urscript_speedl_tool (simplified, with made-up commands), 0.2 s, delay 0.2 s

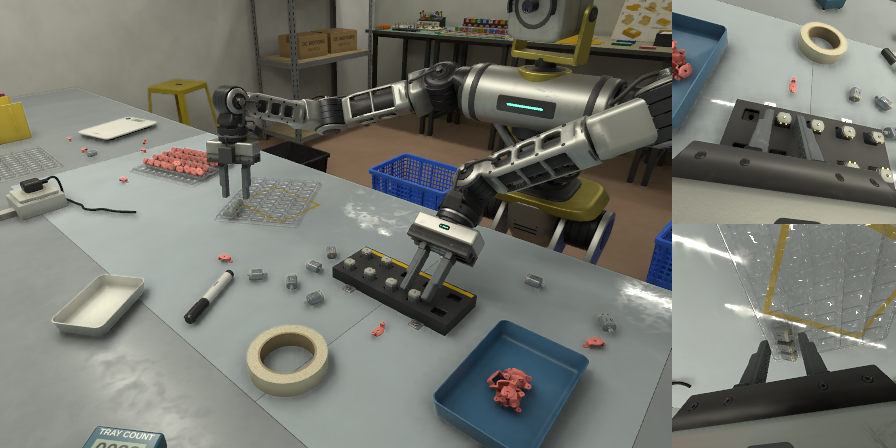R -241 443 969, -3 99 -17, 98 0 -22, 39. L 124 447 596, -52 64 -57, -74 0 68, 29. Base. Camera 486, -1 48 88, 100 2 0

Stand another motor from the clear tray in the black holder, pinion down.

right: speedl(in_tool([0.006, 0.000, 0.035, 0.00, 0.00, 0.00]), a=5)
right: rq_move(164)
left: speedl(in_tool([0.023, -0.001, -0.022, -0.02, -0.03, -0.02]), a=5)
left: rq_move(187)
set_base([0.000, 0.000, 0.00])
